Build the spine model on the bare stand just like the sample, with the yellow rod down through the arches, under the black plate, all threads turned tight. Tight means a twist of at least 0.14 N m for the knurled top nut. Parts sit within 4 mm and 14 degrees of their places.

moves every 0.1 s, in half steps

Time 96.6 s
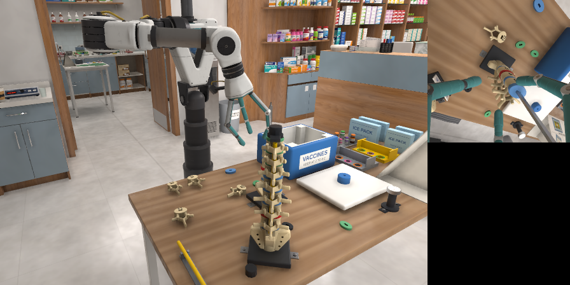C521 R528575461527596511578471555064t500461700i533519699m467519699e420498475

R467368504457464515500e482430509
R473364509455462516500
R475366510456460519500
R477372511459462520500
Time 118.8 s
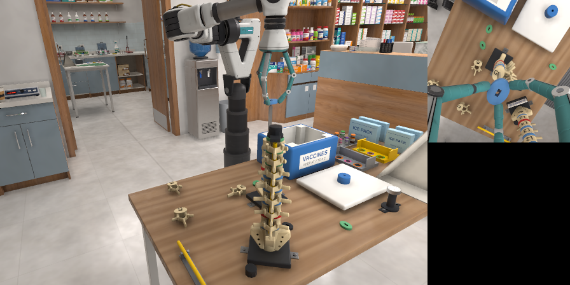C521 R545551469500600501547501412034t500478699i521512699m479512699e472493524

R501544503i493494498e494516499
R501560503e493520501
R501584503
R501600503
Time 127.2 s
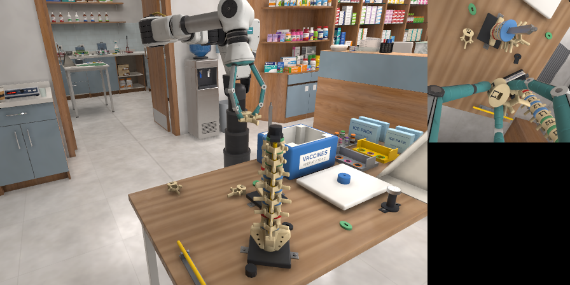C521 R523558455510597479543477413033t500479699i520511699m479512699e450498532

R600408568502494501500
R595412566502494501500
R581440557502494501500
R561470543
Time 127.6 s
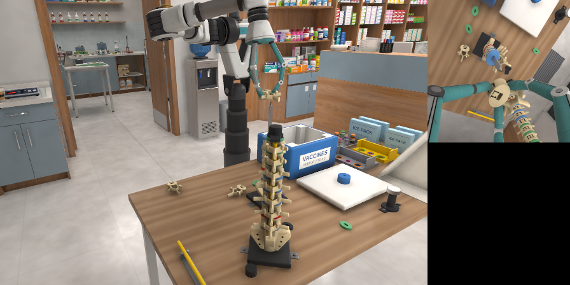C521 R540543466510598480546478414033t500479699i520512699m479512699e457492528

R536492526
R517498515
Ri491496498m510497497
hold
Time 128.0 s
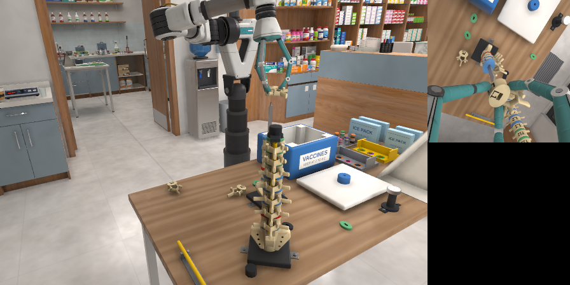C521 R545542469509598481547479414033t500479699i520512699m479512699e460492527

hold
hold
R500514504496500498500
R497530505493502497500
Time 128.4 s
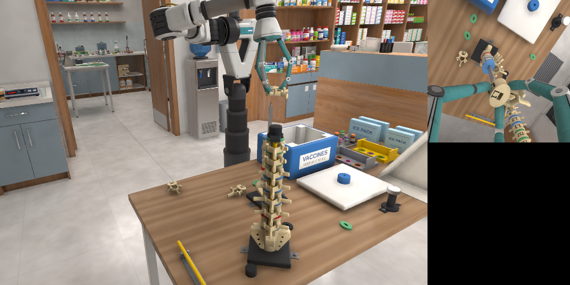C521 R545543470510598481547479415033t500479699i520512699m479513699e460492528

R497540505
R497538505
R500534504
R502534505
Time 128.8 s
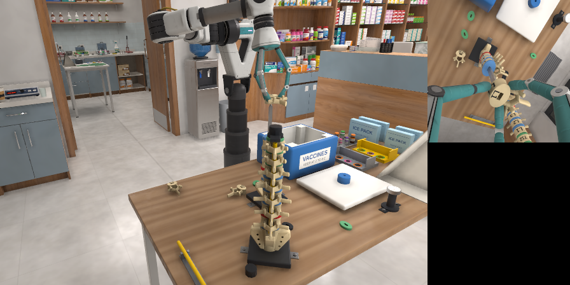C521 R545549470511597478546476415033t500479699i520512699m479513699e457495528

R501540503
R499552502e493512501
R499574502
R501590503
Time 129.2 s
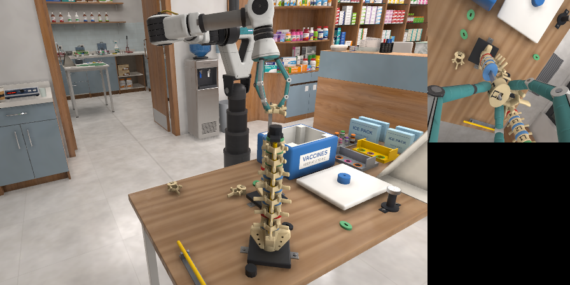C521 R545558470511597478546476415033t500479699i520512699m479513699e456497529

R501594503
R501586503
R501566503
R500546504
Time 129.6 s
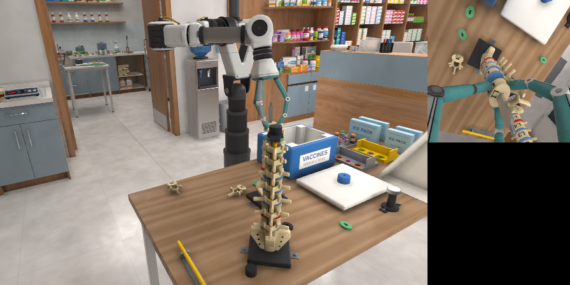C521 R545572470511597478546476415033t500479699i521512699m479513699e456502529

R500528504
hold
hold
hold
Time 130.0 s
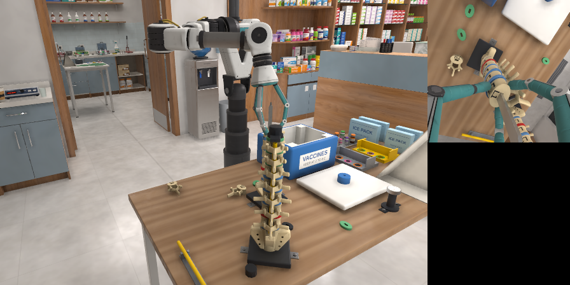C521 R544576470511597478546476415033t500479699i520512699m479513699e455504529

hold
R501496503t500502500i495499499m505498499
R501492503t500499500i500499500m501500500
R500478504i501500500m499500500
R497462512t500498500i501501500m499501500
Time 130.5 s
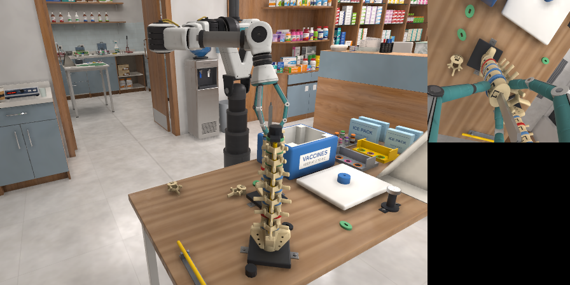C521 R544574470511597478546476415036t500478699i522512700m478513699e455503529

R485450535t500498500i501502500m498501500
R472452562500502500500t500497500i502502500m498501500
R470482585503508499500t500493500i504502500m495502500
R477520598506518501500m497501500e458504522
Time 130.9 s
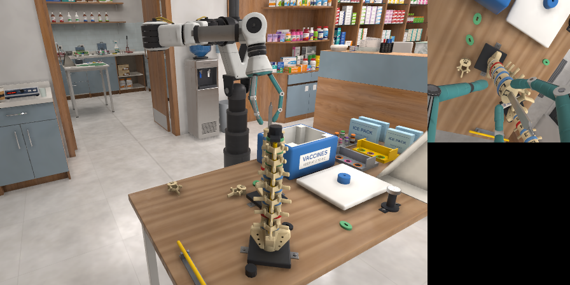C521 R541569479511597478544476414046t500472699i525515700m474515700e450502531

R499566590513528502500e485512508
R519596576515536501500t500499500
R534614563518540500500i501500500
R538622558518542500500
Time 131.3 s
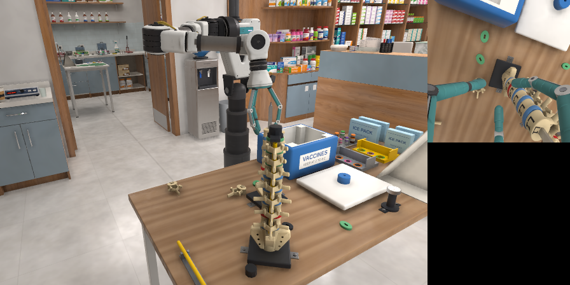C521 R543584491507599485527483405048t500470699i526515700m474516700e450505531

R541624558518544500500
R539624557517544502500
R540624555514544502500e554552484
R542624556514544502500e559548484
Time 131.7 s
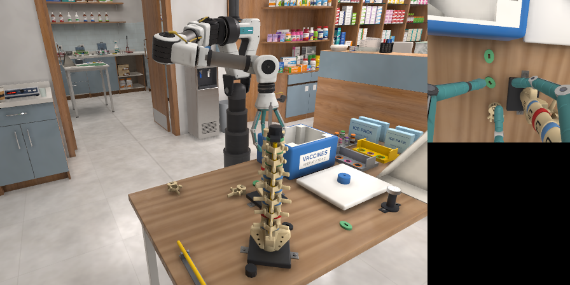C521 R549604500503600493503493400048t500470699i527515700m474516700e459513528

R539624552513542504500
R535620548512538503500
R525606536508528502500
R515588525504518502500
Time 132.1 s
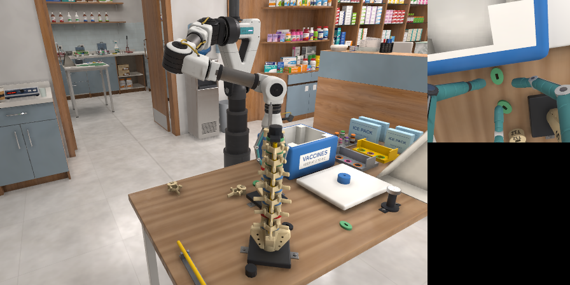C521 R554623507500600499483499401048t500470699i527515700m474516700e468521527

R506556514502508501500
R503530508
Rt500499500
hold
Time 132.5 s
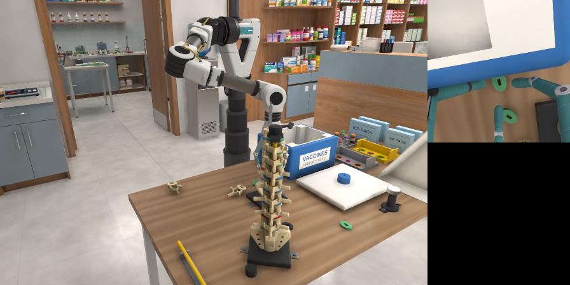C521 R554629508500600500481500402048t500470699i527515700m474516700e470525527

hold
Rt500498501
R505498504t500502500i497498500m502498500
R506510505t500505500i495497500m504497500
R507526503496498503500t500506500i495497500m504497500
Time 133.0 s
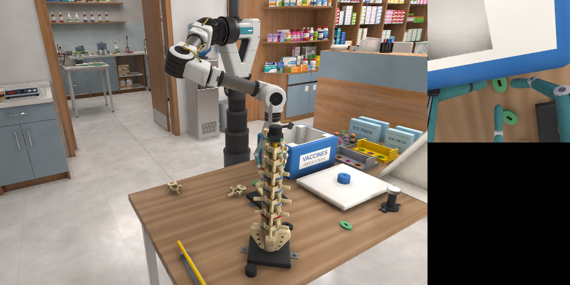C521 R554629508500600500481500402042t500473700i524514700m476514700e470525527

R507538503t500505500i495497500m505498500
R507540503t500505500i495497500m505498500
R505534503t500505500i495497500m504498500
R504524502t500505500i495497500m504497500
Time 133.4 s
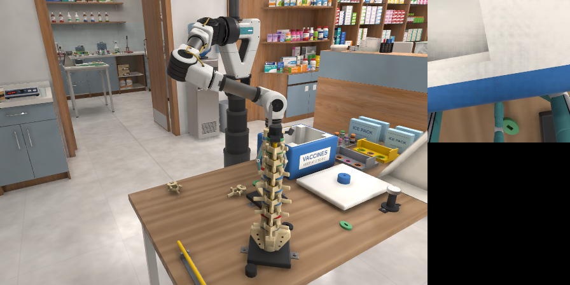C521 R555636508500600500482500402028t500481700i518510700m482511700e472528527

R504514502t500501500i499500500m504497500
Rt500504499i494496498m505497499
Rt500508497i490494496m510495496
hold
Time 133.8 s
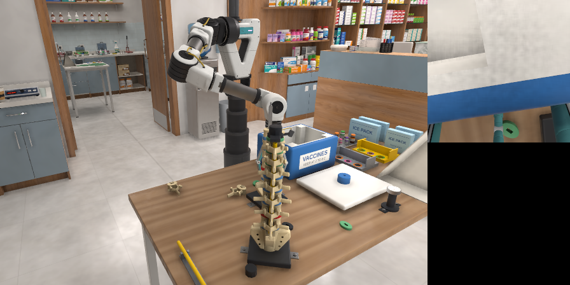C521 R555637508500600499482499402027t500481700i517510700m482510700e473529528

Ri490494497
R501502503499500502500
R501498503
R501490503m510497498
R500484504
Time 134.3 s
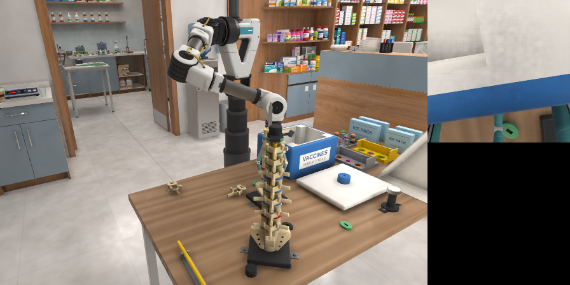C521 R555637508500600500483500401027t500482699i517510699m482510699e472529528

R501474503e497486496
R503456504i490493497e494476495
R503438504499496502500m509495497
R503416504500484500500
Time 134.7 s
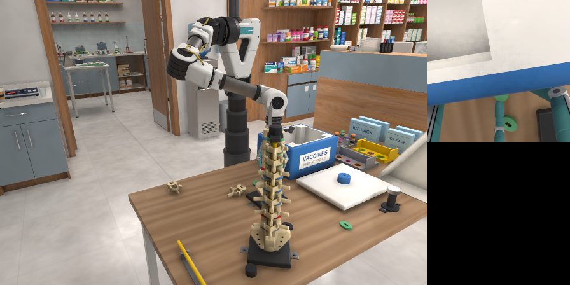C521 R555632508500600499483499401027t500482699i518510700m483511699e471526527

R503396504500468500500
R500388504499452502500
R500388504499442502500t500504499i492495497m505497498
R500392504501436503500e487448494
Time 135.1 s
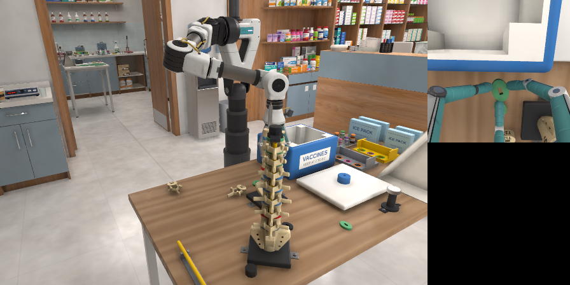C521 R555616508500600499505499400027t500482699i519510700m483511699e468519526

R500394504501434503500e489448495
R500394504501432503500i491495497e488450497
R500394504501432503500e490452497
R501394503502432501500e487450498
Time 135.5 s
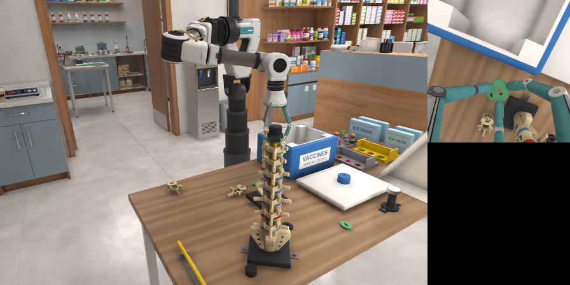C521 R555601508500600499537499407027t500482699i518510699m482511699e466511525

R501394503502432501500m507497498
R501394503502432501500
R502394505501432503500
R502394505501432503500
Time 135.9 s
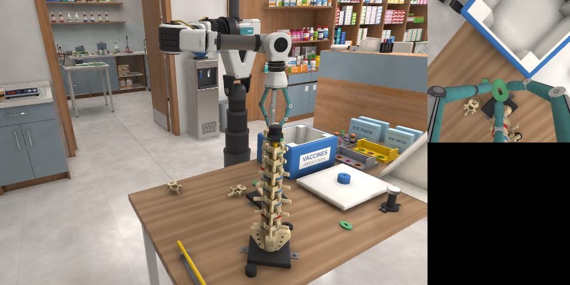C521 R555582508500600499572499430027t500482699i518510699m482511699e465504525

R502394505499432502500
R501394503499432502500
R501394503500432500500
R500394504501432503500e504456502
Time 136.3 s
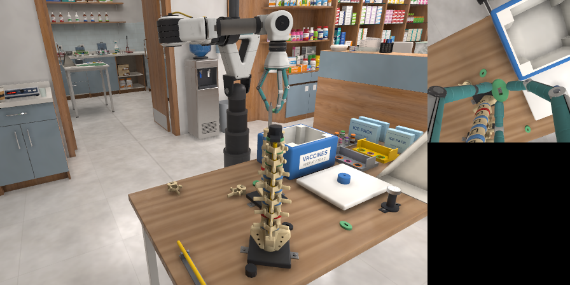C521 R555568509500600499591500457027t500482699i518510699m482511699e465498525

R501396503501432503500
R500398500501432503500
R500404496502432501500
R497414488502432501500t500504499m506498499
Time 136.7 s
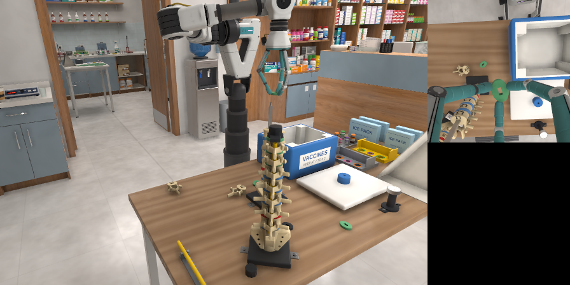C521 R555552508499600499600500494027t500482699i518510699m482511699e467491525

R495420478500432500500
R491430469499432502500
R490438462499432502500
R488448452499432502500e506484501
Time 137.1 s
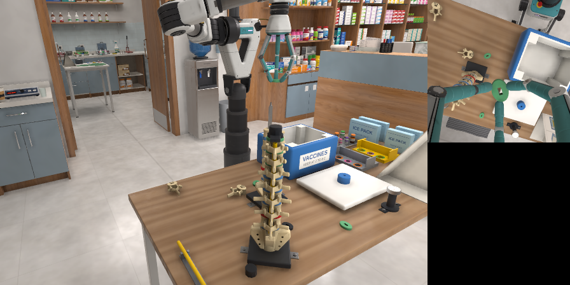C521 R554539503500600499594501535028t500482699i518510699m482511699e468488525

R486456442499432502500t500505499i490494497m508496498
R484466432499432502500t500506499i489493497m509496498
R480474426499432502500m509496497e509486500
R478484416499432502500i489494497e508480502
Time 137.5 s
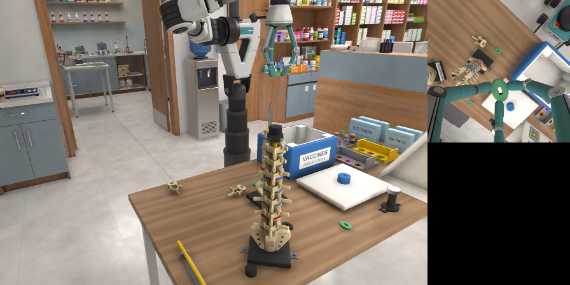C521 R552533493499600499574501567027t500482700i518510700m483511699e470486525

R476488411500432500500
R475492408500432500500
R476498411499436502500
R480512426497446501500
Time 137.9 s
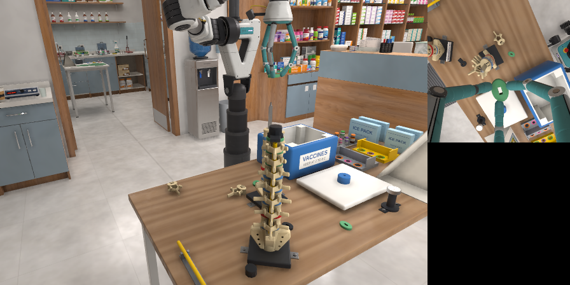C521 R549532480500600500548500587027t500482700i518510700m483511699e473484525

R486524447497460501500
R492524470497476501500
Rt500504499i492496498m505498499
R499504497
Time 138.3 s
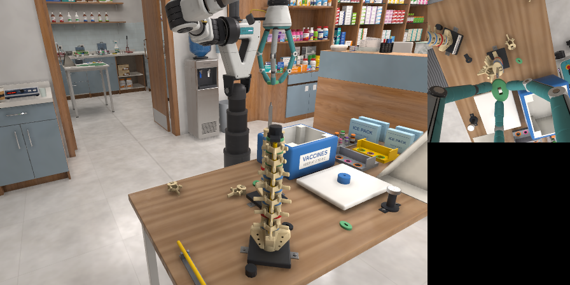C521 R546536470499600499528501596027t500482700i518510700m483511699e475486524

hold
Ri490494497
hold
R501500503
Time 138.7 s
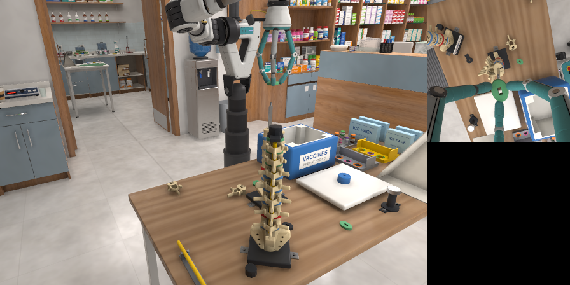C521 R546536470499600499528501596027t500481700i518510700m482511700e475486524

R498516499503500499500i491495497
R493536497
R494554495
R495560497502500501500
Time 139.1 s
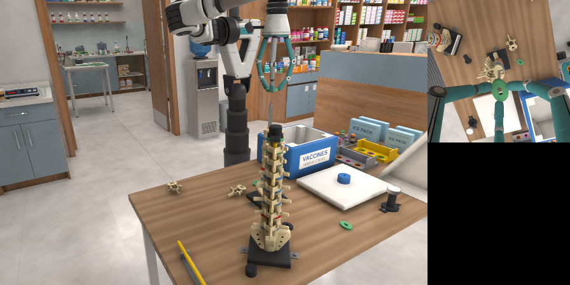C521 R545542469499600500528500596027t500481700i518510700m482511700e474488524

R497558501e494520499
R499552502
R499544502
R499540502
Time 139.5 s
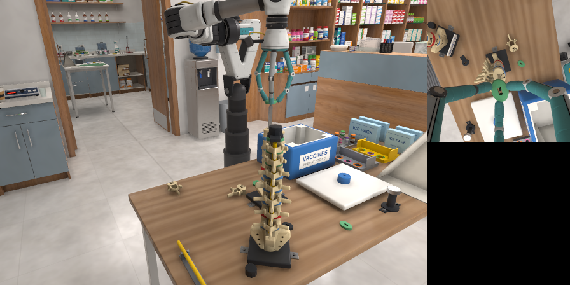C521 R545551469499600501528500596027t500481700i518510700m482511700e473491524

R499548502
R501562503
R500576504
R500586504
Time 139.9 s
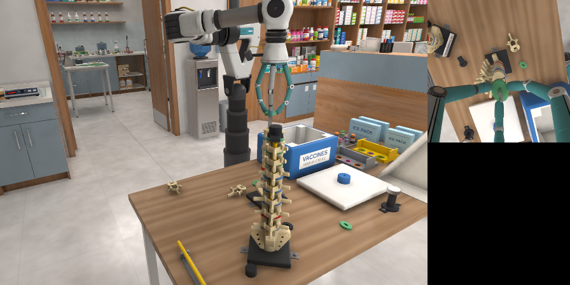C521 R545561469499600501528499596028t500482700i518511700m482511700e472495523

R499576502
R499558502
R499534502
hold
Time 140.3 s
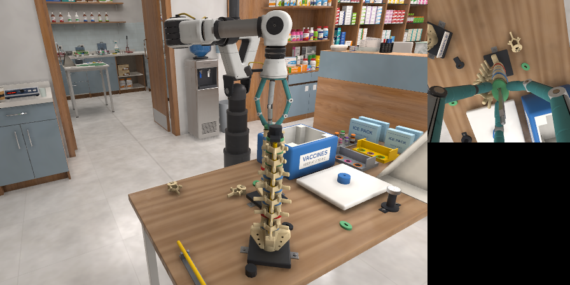C521 R545570469499600501528499596028t500482700i518511700m482511700e472500523

hold
Ri493494498m507498498
hold
hold
R500496504t500502499i496497498m503498499
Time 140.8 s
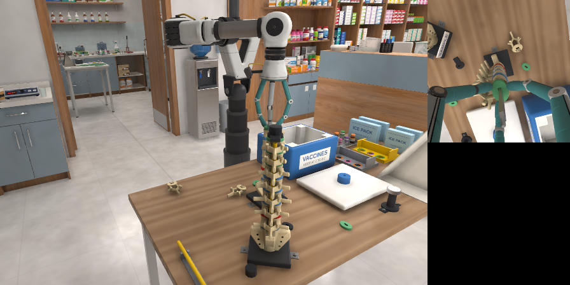C521 R545571469499600501528500596028t500482700i518511700m482512700e472500523

R500492504t500499500i499500500m500499500
R500482504i501500500m499500500
R501468503t500498500i501501500m499501500e502484501
R501442503t500498500i502501500m498501500
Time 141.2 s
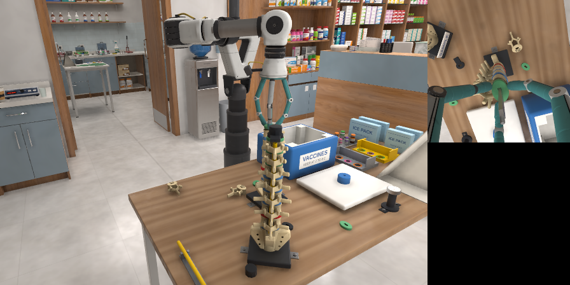C521 R545570469499600501528500596030t500481700i519512700m480512700e471499524

R503420504t500497500i502501500m498502500
R502404505t500493500i504502500m495502500
R502396505m497501500
R502402505
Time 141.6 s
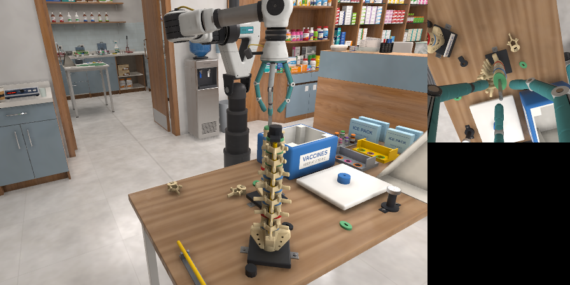C521 R545556469499600501528500596041t500473700i523514700m476514700e472494524

R502418505
R502446505
R500470504
hold
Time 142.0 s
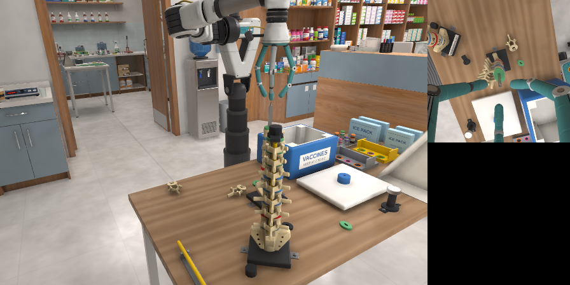C521 R545546469499600501528500596042t500472700i523514700m476514700e474490524

hold
hold
hold
hold
Rt500490503i509505502m492504502
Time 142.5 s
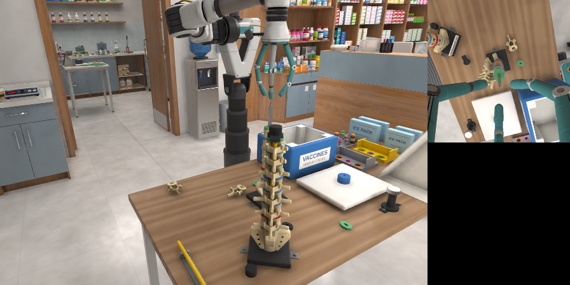C521 R545545469499600501528500596043t500472700i524514700m476514700e474490524

Rt500468505i528516505m472516505
Rt500451502i545525502m454526502
Rt500452498i546526497m454526497
Rt500466495i531517494m470517494
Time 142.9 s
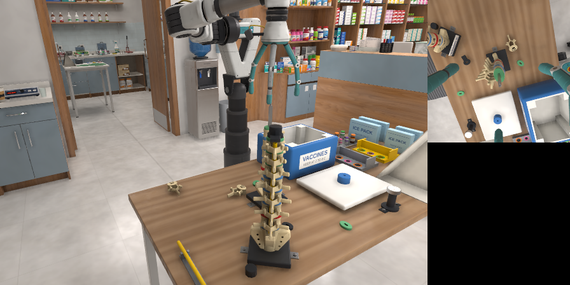C521 R545545469499600501528500596148t500420703i570540703m430540703e474490524

Ri514508496m487508496
hold
hold
R487514496500512500500t500503500i498499500m503498500e493504501
R473534487500524500500t500508500i493496500m508495500e483510503
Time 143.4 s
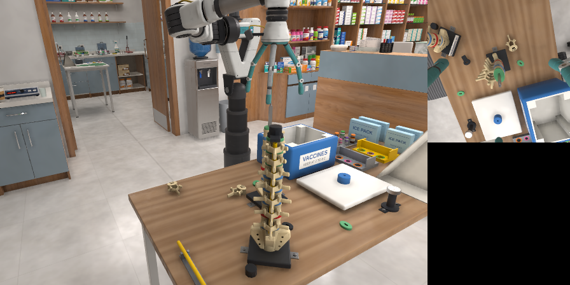C521 R545546469499600501529500596175t500405700i583548700m418548699e474490524

R454556476500538500500t500512500i490494500m510494500
R444570469498546499500t500511500i490495500m510494500
R438582463498554499500t500511500i490495500m510494500
R434586462498556499500t500511500i490495500m510494500
